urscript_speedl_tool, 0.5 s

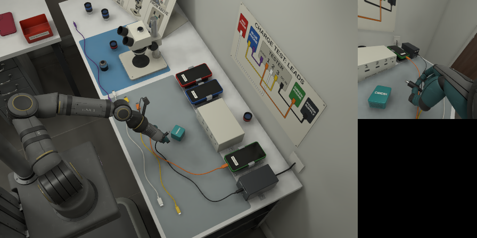R -54 1179 597, 35 90 27, 65 -2 -76, 1, tips 15 29 90, 16 47 91, 6 38 52. Base. Camera 1300, 0 87 50, 100 0 0

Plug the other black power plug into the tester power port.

speedl(in_tool([0.050, 0.127, 0.099, -0.17, 0.00, 0.35]), a=5)
rq_move(255)
set_thumb([-0.004, -0.018, 0.011])
set_index([-0.004, 0.016, 0.012])
set_middle([0.000, 0.000, 0.000])
set_base([0.000, 0.000, 0.000])
